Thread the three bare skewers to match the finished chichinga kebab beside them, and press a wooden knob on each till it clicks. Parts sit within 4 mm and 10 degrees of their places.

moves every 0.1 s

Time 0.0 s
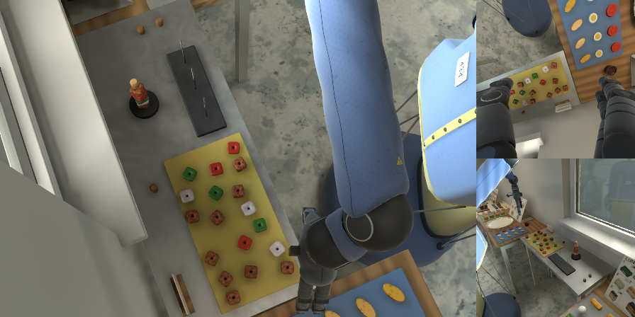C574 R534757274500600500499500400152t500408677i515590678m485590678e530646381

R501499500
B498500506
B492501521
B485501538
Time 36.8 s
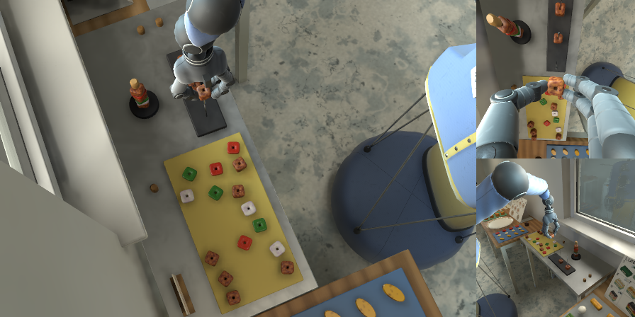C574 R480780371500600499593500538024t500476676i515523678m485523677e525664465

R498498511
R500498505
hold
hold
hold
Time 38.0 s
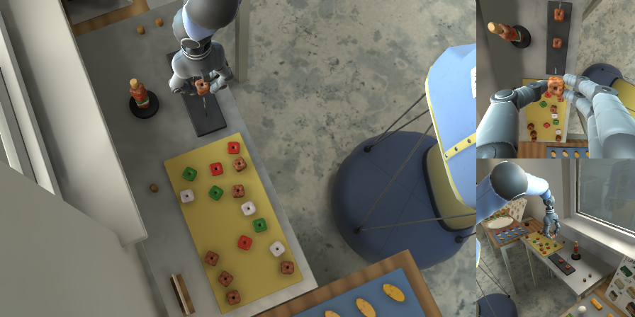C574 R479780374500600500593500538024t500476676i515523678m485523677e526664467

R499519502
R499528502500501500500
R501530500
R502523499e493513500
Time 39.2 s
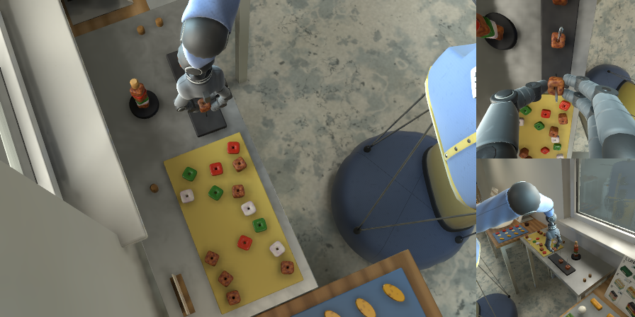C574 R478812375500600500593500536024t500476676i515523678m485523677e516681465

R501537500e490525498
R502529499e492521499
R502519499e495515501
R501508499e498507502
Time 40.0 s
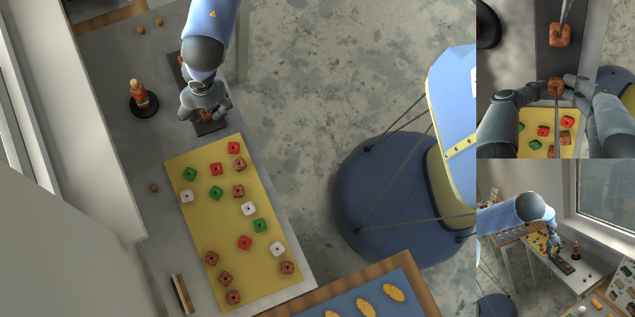C574 R478826375500600500593500536024t500476676i515523678m485523677e513689464

Rt500502500i500498500m500499500
Rt500499500i500501500m500501500
Rt500498500i500502500m500502500
Rt500497500i500503500m500503500
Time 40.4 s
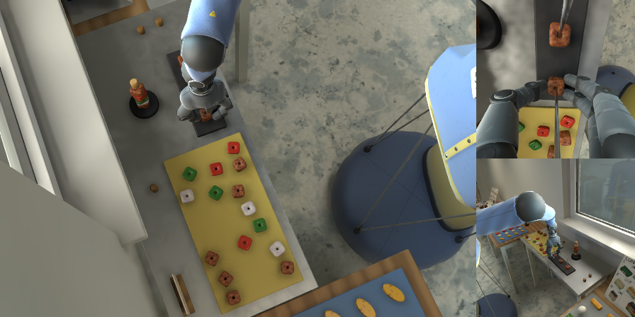C574 R478826375500600500593500536028t500474677i515525679m485524678e513689464

Rt500496500i500504500m500504500
Rt500495500i500506500m500505500
Rm500504500
Rm500503500
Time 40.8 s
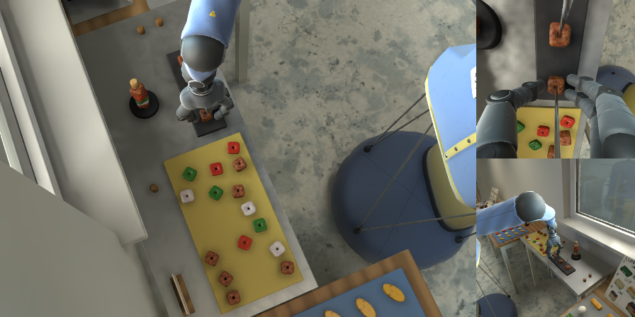C574 R478826375500600500593500536038t500469677i515530679m485529678e513689464

Rt500499500
R501497499
R501488499
R501475499
R501459499
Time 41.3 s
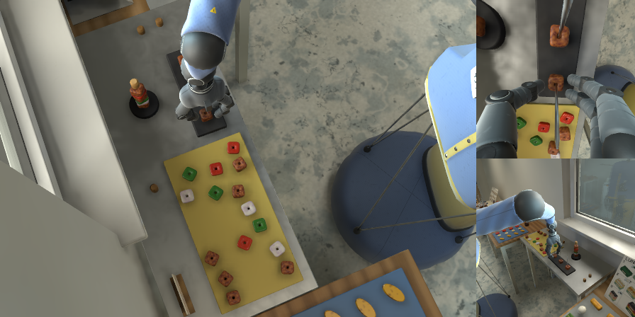C574 R478823375500600500593500536040t500468677i515531679m485530678e514687465

R501448500e513472506
R501443499e515469505
R502445499e514472503
R501456499e511479502
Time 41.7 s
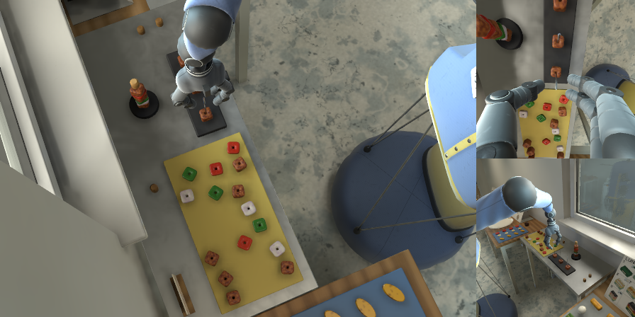C574 R478798375499600500593501536040t500468677i515531679m485530678e520674467

R501468499e507486501
R501483499e503494500
R500493499
hold
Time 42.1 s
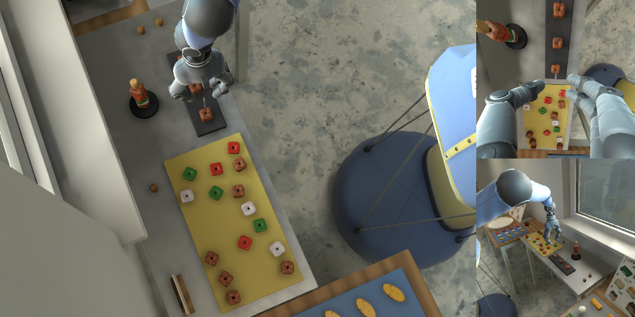C574 R478790375500600500593500536040t500468677i515531679m485530678e523669468

hold
R502499499t500499500m500501500
Rt500491503i500508502m500509503
Rt500473506i500528505m500524505
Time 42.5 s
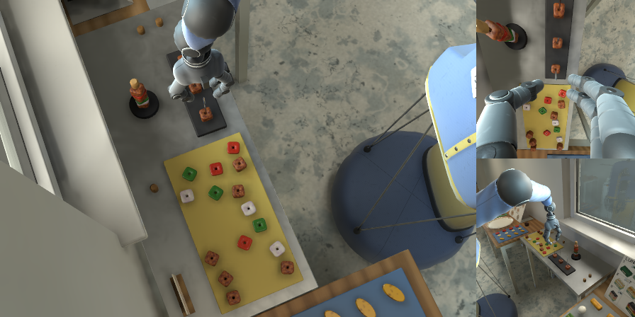C574 R478790375500600500593500536049t500463678i515535680m485535680e523669467

Rt500451503i500541503m500544503
Rt500451497i500549497m500546498
Rt500469495i500535495
Rt500484495i500520495m500520495
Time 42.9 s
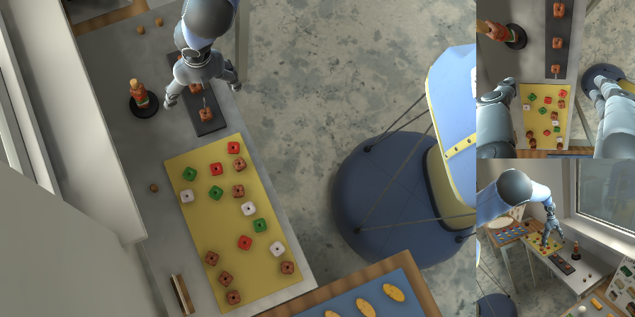C574 R478790375500600500593500536150t500413678i515587680m485583680e523669467

Rt500492498
Rt500495498
Rt500504500i500497500m500496500
R503499495t500513500i500488500m500488500
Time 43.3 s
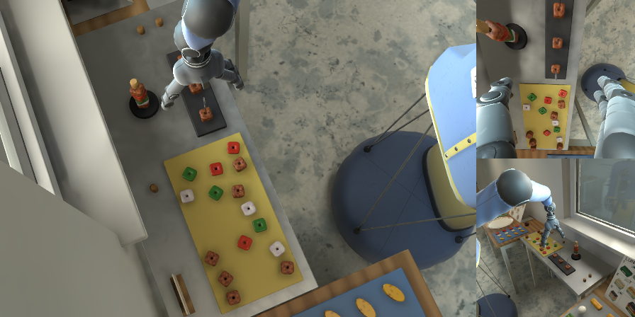C574 R478790375500600500593500536152t500410677i515588678m485587678e523669467

R506499490i500488500m500488500
R509500482t500510499i500489499m500489499
R511501477t500508500i500489500m500489500
R513504472500499500500t500507500i500489500m500488500
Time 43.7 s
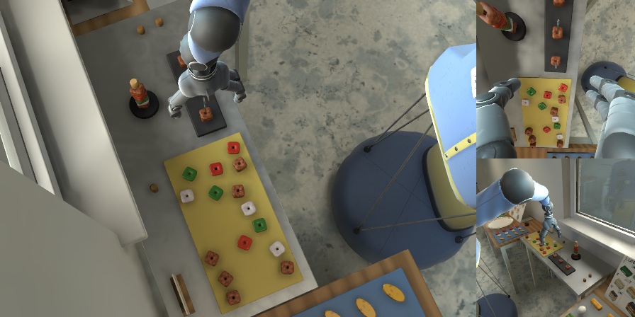C574 R482791367500600500593500536125t500424677i515572678m485571678e520670463

R514505469500498500500t500506500i500488500m500488500e490501478
R515506468500498500500t500506500i500489500m500488500e490501476
R515507469500498500500t500507500i500488500m500488500e490504477
R515509469499498500500t500508500i500488500m500488500e489508478
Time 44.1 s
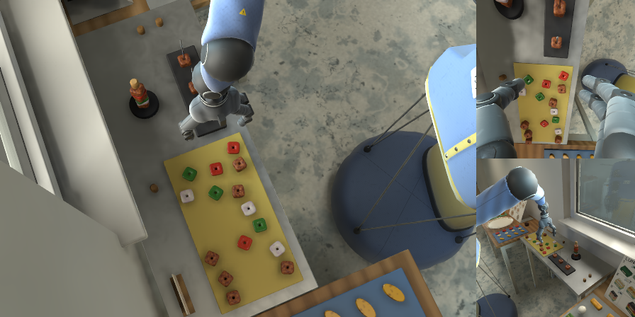C574 R488794354500600501592500539103t500432677i515558678m485556678e516670452

R515509469499498500500t500509499i500488500m500488499e489508477
R515510469500498500500t500509500i500488496m500488494e489507475
R515511470500498500500t500510500i500488491m500488489e490508474
R514511470499498500500t500510500i500487485m500487484e491508475
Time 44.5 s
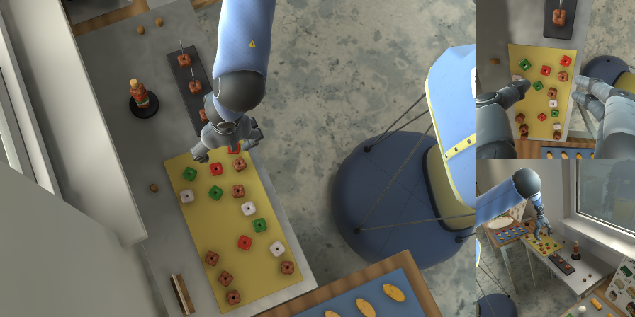C574 R493799341500600501591500542075t500443677i515541672m485540670e512672440

R514512470499498500500t500510500i500488486m500489488
R514513470500498500500t500511494i500491491m500497493
R514514471500498500500t500512488i500497496m500497498
R514514471t500512484i500498499
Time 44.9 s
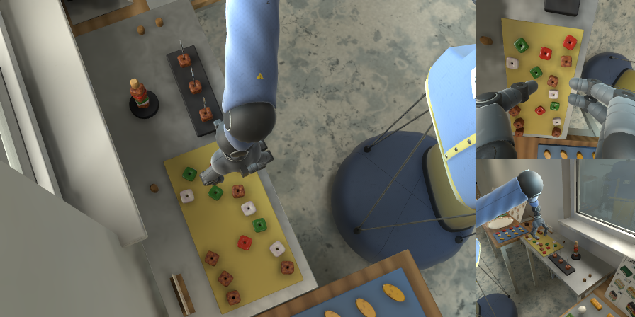C574 R499805329500600501590500544051t500458669i515531660m485533660e508675428

R514516472499498500500t500512488m500499500
R513517473t500504500i500498499m500498499e493512473
R513518474500498501500t500496505i500499500m500499500
R512517476t500499499
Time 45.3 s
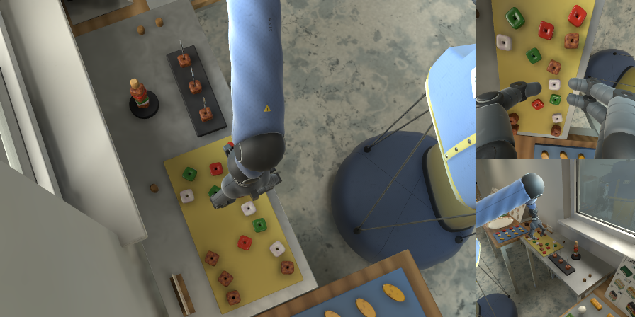C574 R504813318500600501588500547045t500463665i515530660m485531660e506680416

R510516480499499500500t500503494i500501500
R507513486t500505494
R505510492t500500499i500499500m500499500
R503504496t500502500i500500501m500500499
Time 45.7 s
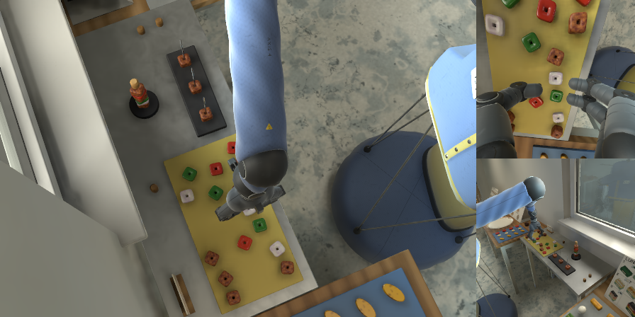C574 R506819312500600500588500547042t500466659i515530660m485530660e504685409

Ri500500501m500500499
Rt500502499i500501500m500501500
R501499499
R501500499i500500499
R501507499
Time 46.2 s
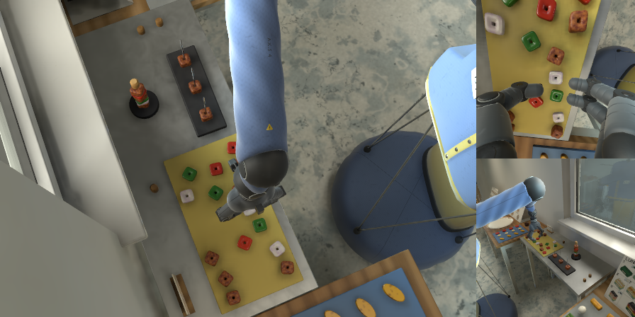C574 R507819312500600500588500547040t500468659i515531660m485531660e504685409

R501514499
R501524499
R500529499
R500525499e496517493
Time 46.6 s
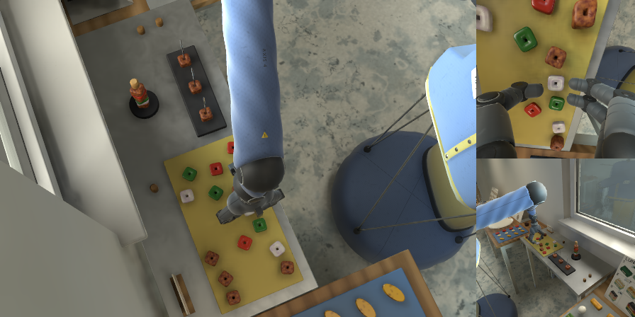C574 R506829312500600500588500547040t500468659i515530660m485531660e502692407

R501516499
R502509499
R502506499
Rm500500501
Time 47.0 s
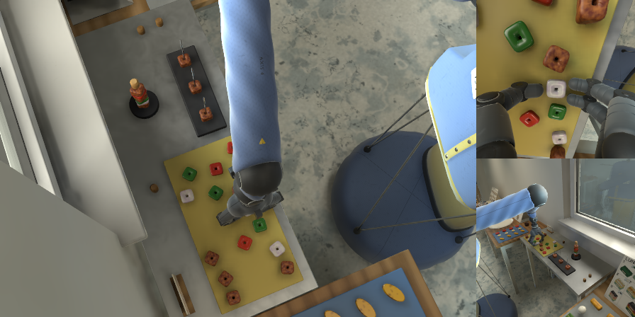C574 R506834312500600500588500547040t500468658i515530659m485531659e501695406

Ri500500501
hold
hold
Rt500505500i500496501m500496501
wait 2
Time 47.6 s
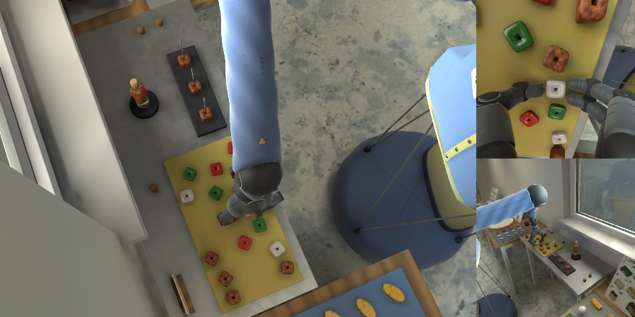C574 R507834312500600500588500547036t500471658i515529659m485530659e501695406

R500503499t500503501i500496501m500496501
Ri500496501m500496501
Ri500496501m500496501
Rt500502500i500495500m500495500
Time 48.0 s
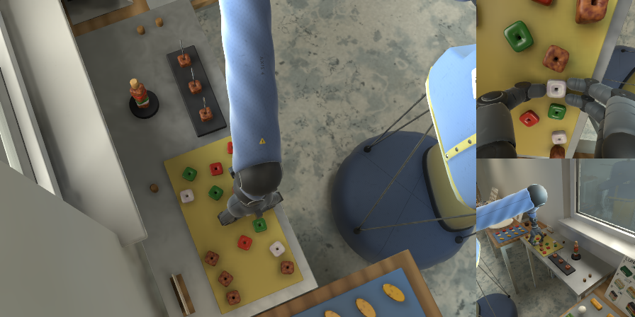C574 R506833312500600500588500547032t500473659i515527660m485527660e501695406

Rt500503500
Rt500499500i500500501m500495500
Rt500498500m500495500
Rt500500499i500499500m500499500
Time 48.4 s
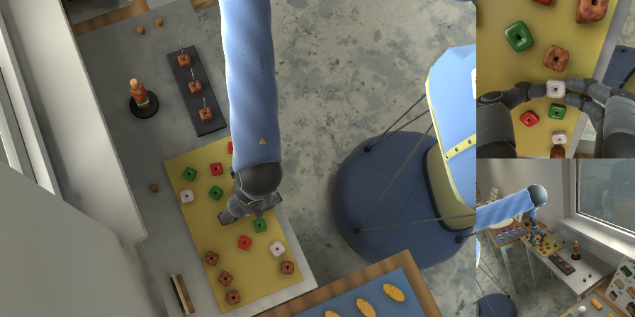C574 R506834312500600500588500547029t500473658i515526659m485524659e501695406

Rt500502499i500498500
hold
Rm500499500
R501500499
R501495499
R500486500
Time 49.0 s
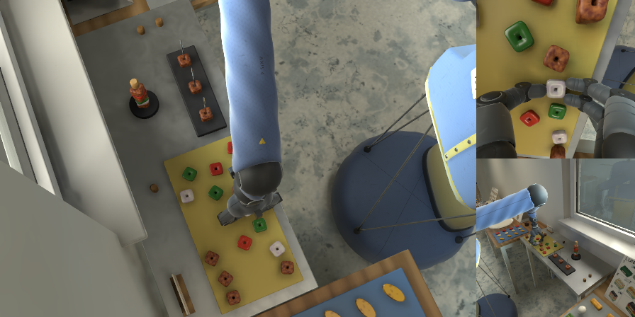C574 R506833312500600500588500547029t500474658i515525660m485524659e501694406

R500476501t500502500i500498500m500498500
R498470508
R493466519501501500500i500497499
R489465529t500503499e508476533
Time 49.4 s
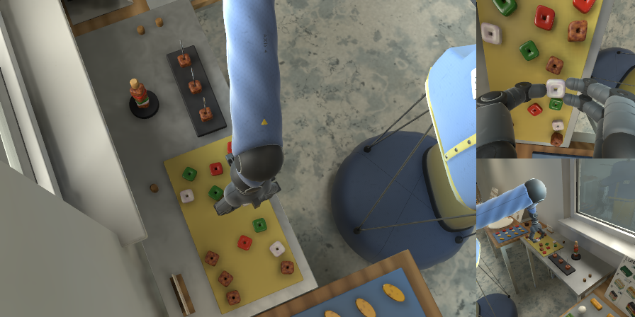C574 R505822316500600500588500547028t500474658i515525660m485524660e503687413

R485466536500501500500m500498499e510476540
R483470540500502500500e511480543
R482473543
R482475544501502500500
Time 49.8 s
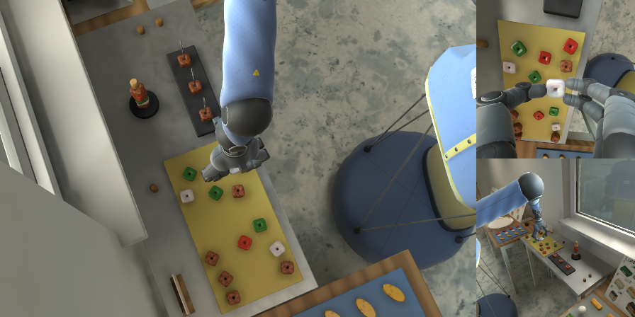C574 R496808335500600499589501545028t500474658i515525660m485524660e508677431

R482476544
R482478544501502500500
R481479545e515490539
R481481545501502500500e516491537
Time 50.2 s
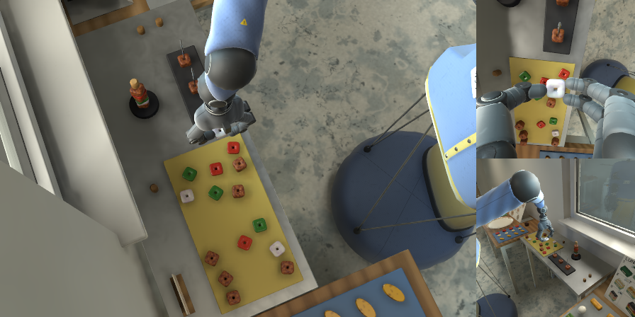C574 R488799355500600499591501542028t500474658i515525660m485524660e514673450

R482481545e517493537
R481483546501501500500e517496536
R480483547501502500500e517497535
R481485547e516499533
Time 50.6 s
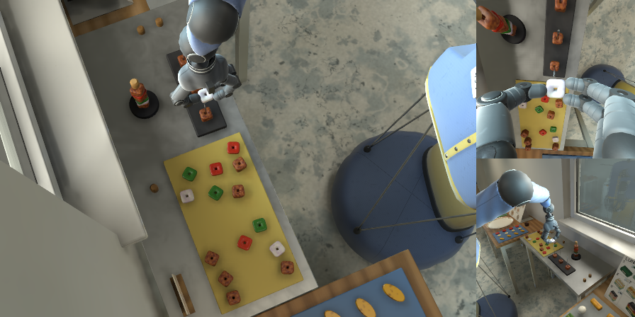C574 R479792375500600499592500540028t500474658i515525660m485524660e522670466

R481485547501502500500e516499531
R481487548e516500529
R480488547501502500500e516501527
R481489546e515502525
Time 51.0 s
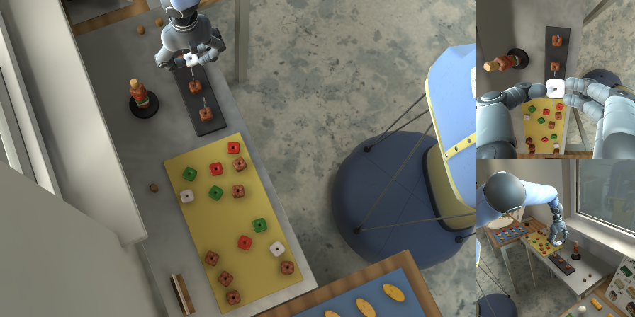C574 R471787394500600499592500538028t500474658i515525660m485524660e529669480

R481491546501501501500e514503523
R484493540501501501500
R489496528
R493497517
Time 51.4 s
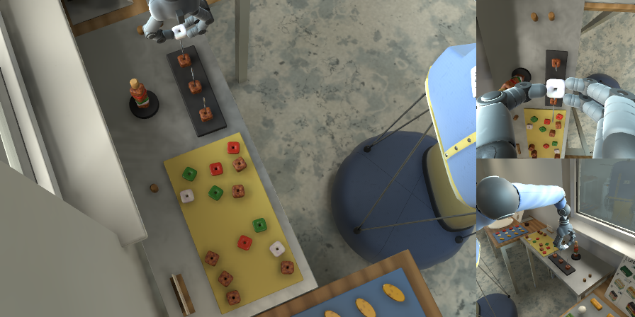C574 R464785410500600499593500537028t500474658i515525660m485524660e535671488

R496498510
R499498505
hold
hold
hold
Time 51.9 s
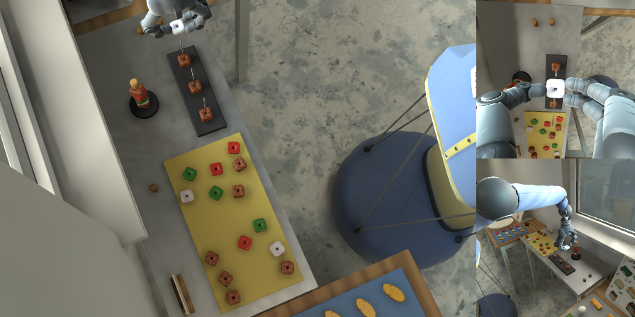C574 R463785414500600500593500537028t500474658i515525660m485524660e535671490

R501509500
R501521500500501500500
R501529500e491515499
R501530499
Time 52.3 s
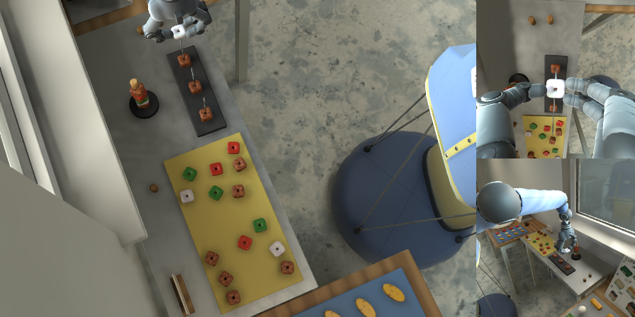C574 R463793414500600500593500536028t500474658i515525660m485524659e533675490

R502522499
R502514500
R502510499
R502514499
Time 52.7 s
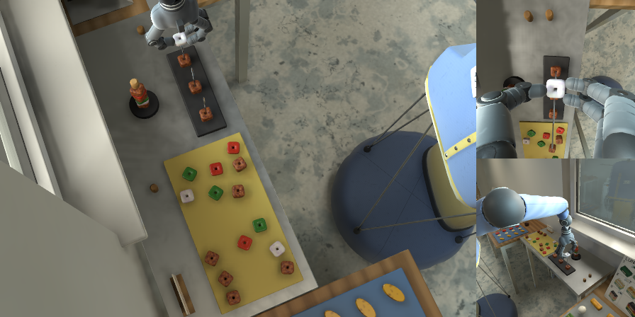C574 R463800414500600500593500536028t500474658i515525660m485524659e531679490

R501525499
R500535499e489532504
R501541499e488537504
R501539499
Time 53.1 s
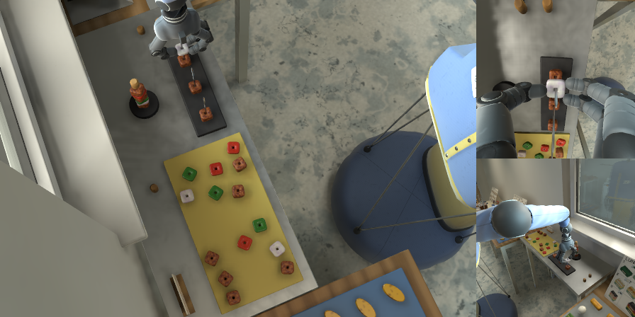C574 R463815414500600500593500536028t500474658i515525660m485524659e527689490

R501530499
R502520499
R502509499
hold
